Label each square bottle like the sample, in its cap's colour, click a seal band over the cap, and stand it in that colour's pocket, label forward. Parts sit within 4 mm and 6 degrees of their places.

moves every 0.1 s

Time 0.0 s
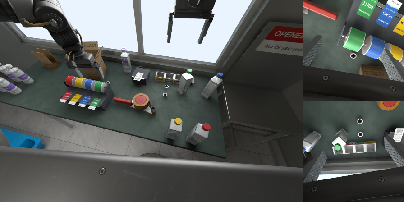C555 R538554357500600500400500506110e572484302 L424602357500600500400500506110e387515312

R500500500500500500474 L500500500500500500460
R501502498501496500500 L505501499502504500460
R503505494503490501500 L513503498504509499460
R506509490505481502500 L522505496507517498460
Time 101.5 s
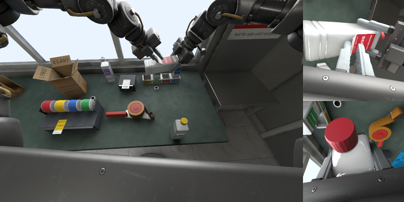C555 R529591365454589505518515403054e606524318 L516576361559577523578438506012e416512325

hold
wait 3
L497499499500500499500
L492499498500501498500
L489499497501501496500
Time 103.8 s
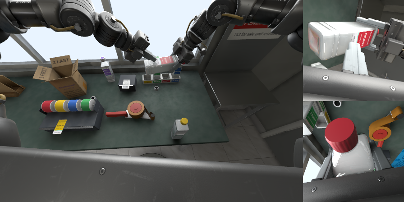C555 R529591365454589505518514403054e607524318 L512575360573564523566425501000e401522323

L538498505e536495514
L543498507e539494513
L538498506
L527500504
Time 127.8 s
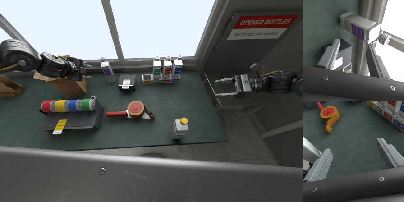C555 R587603338417549527532500595085e662546259 L413607375515572567516431571051e358541288

B488500508
B474500517
B461499527
R498496495 L498496494 B450498535
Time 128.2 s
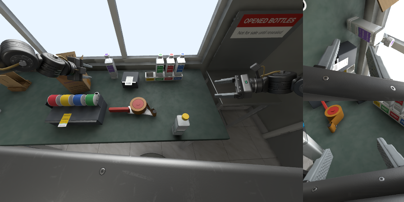C556 R586603338417549527532501595085e662546257 L413608375515573567516431571051e358541286

B443498539
L499499498 B439498539
R501501500 B438497540
B440497540
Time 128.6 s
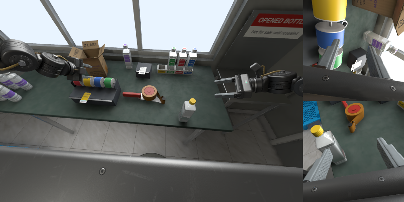C555 R586603338418549527532500595085e663546259 L413607375515572567516431571051e358541287

B446498534
B454498527
B465499522
B477499514
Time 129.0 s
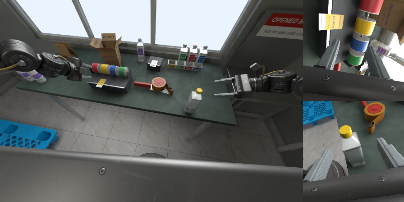C555 R586602339418549528532500595085e662546260 L413607376515572568516431570051e358541286

L502502504 B491499505
R502502503 L502502504
hold
hold
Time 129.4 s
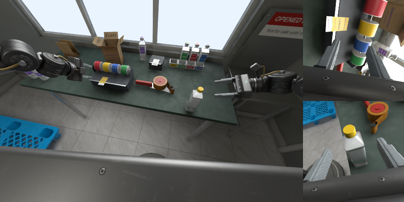C555 R587603338418549527532500595085e662546258 L413607375515572567516431571051e358541287

hold
hold
hold
hold
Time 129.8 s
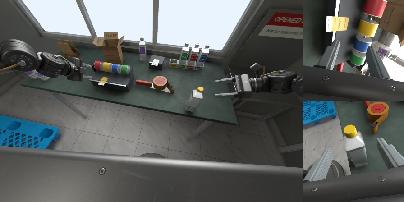C555 R587603338418549527532500595085e663546259 L413607375515572568516431571051e358541288

R493508502500497500500 L500511500 B500500500
R485515503500494500500 L500523498
R479522505500493499500 L499537497
R476525507500493499500 L499542499
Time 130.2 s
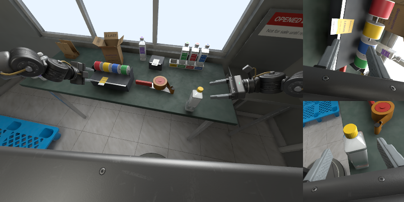C555 R583607339416549523527500596085e660547266 L413613375515572568516431571051e358545289

R474527507500495500500 L499538498
R475526505 L500527498
R477525504 L500513498
R478524504 L501504498
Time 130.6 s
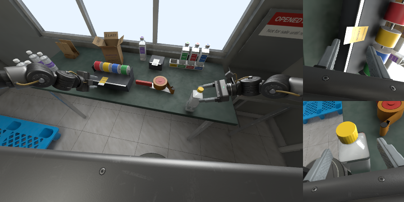C555 R571619342415550518521500598085e656551277 L413627374515572567516431571051e359551289

R480521504
R485516503 L500500500
R491509502
hold
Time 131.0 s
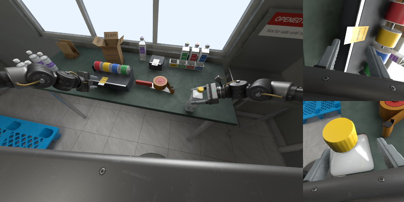C555 R565626343415550518521500598085e652555283 L413628374515572567516431571051e359551289

hold
R501500499500500500460
R500500500500500500460
R500500500500500500460
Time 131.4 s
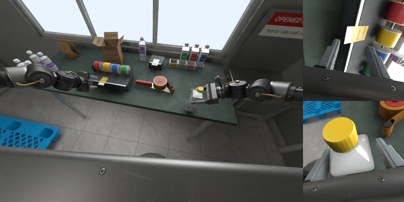C555 R565626343415550518521500598074e652555283 L413627374515572568516431571051e359551289

R500500500500500500460
R500500500500500500460
R500500500500500500490
R500500500500500500490
R500500500500500500490
R500500500500500500490
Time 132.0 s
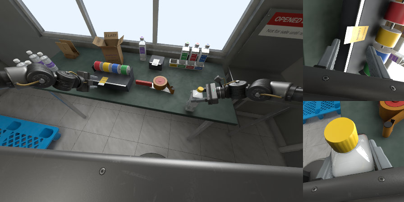C555 R564626343415550518521500598054e652556283 L413627374515572568516431571051e359551289

hold
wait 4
R501489500499500500500e501490499 L502507507501501500500e504500507
R503477500497502500500 L504514514
R510465501489506499500 L504517516
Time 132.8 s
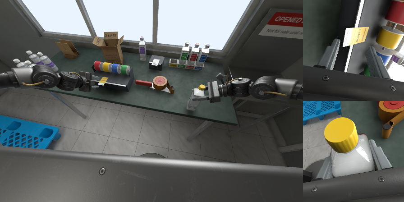C555 R565621343416551518523504597053e653552282 L414631378515572568516430570051e360551292

R518460501479511499500 L503516514
R519459502473516499500 L502514513
R515463504470520499500 L502512512
R507469508469522499500 L502508507500500499500
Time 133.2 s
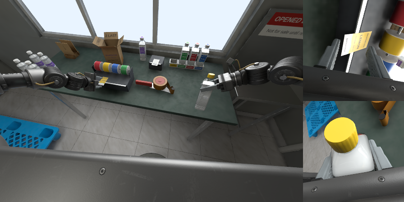C555 R572607344420558516542535584054e655543277 L415637383515572568516430570051e364554298

R500472511468522499500 L500503503500500499460
R492475513468523498500e489479516 L499500500500500500460
R486478514469524498500e484479521 L499500499500500500460
R481482515471525497500 L500500499
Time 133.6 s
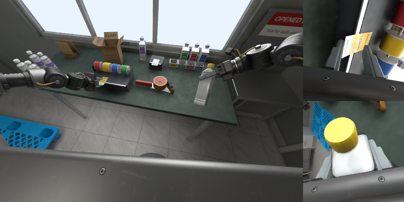C555 R569596350427567513567565537054e651536283 L415638383516572567516431570029e364554298

R477485516471526497500 L500500500500500500465
R472487517471527497500
R469491519472527497500
R466493519472528496500 L501504503500500500500
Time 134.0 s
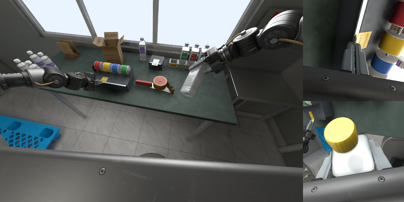C555 R557592357435575511574566483054e641530295 L415636383516572568516430570000e364554298

R464494518473528496500
R463495517474529496500
R464497515475530496500e460490529 L501504503
R466498514476531496500e459490526
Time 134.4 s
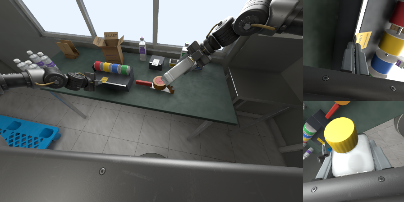C555 R542591363445583508559546433054e625526309 L415637383516572568516430570000e364555298

R467498512477531496500e459492523
R471499509479529496500
R476499506482526496500
R484500504486520497500
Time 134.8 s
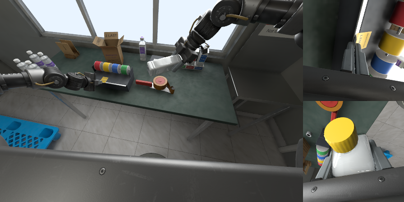C555 R531590366454588505528520406054e609523317 L415636383516571568516430570000e364554298

R489500503491514498500
R495500502495507500500
hold
hold
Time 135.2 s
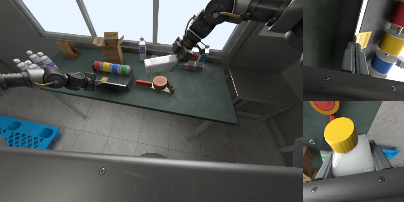C555 R529590367455589504519514403054e604523319 L415636383516571568516430570000e364554298

hold
R500499501
hold
R500499502
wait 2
R500500502500501502500
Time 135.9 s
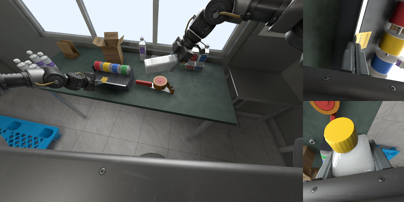C555 R529590367455589504519514403054e604523319 L415636383516571568516430570000e364554298

hold
R500499501 L501502503
L500496500
L500488497
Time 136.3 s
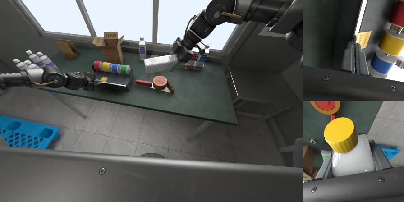C555 R529591367455589505518514403054e605524318 L415635382515572568516430570000e364554297

L499480493
L498475489
L497471485501501500500e490485485
L498468483500502500500e489486482
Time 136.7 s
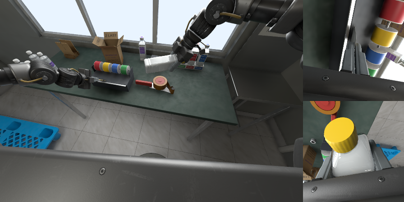C555 R529591367455589505518514403054e605524319 L414625378516571568516430569000e360550293

L504462486499507501500e491485483
L513454490499513502500e495481489
L526447492499517502500e502475499
L537445492498518502500
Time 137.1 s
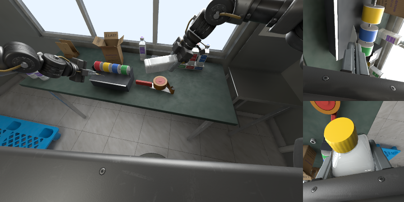C555 R529591367455589505518514403054e605524318 L421606374527573563530431566000e358542288

L545446491499518502500
L550448491499517502500
L553453490500516501500
L554455490500515501500e523467520
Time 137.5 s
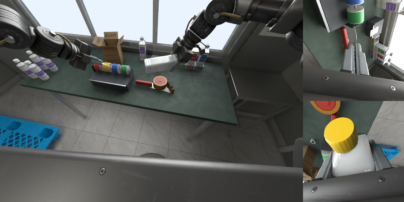C555 R529591367455589505518514403054e605524318 L439587370538574556545432559000e364530294

L555458489501514501500e525468520
L557459489501514501500e528468520
L559463489501515500500e530472520
L561464489501515499500e533473520
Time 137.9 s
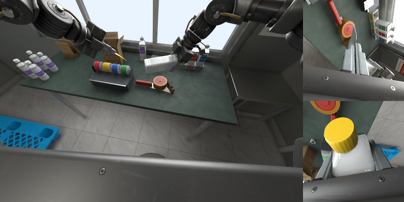C555 R529591367455589505518514403054e605524318 L465569366549573547558432546000e376517302

L562467489502515499500e535476520
L563471489503516499500e537479520
L565476490503517499500e539483521
L567481490504519498500e540489522
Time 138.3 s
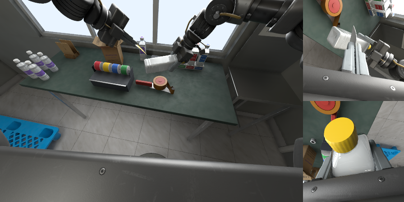C555 R529591367455589505518514403054e605524318 L489558362558572539565431531000e391508311

L563493492505520498500e537499523
L556505494505520497500e532509523
L541513496505517497500
L524516498504513497500
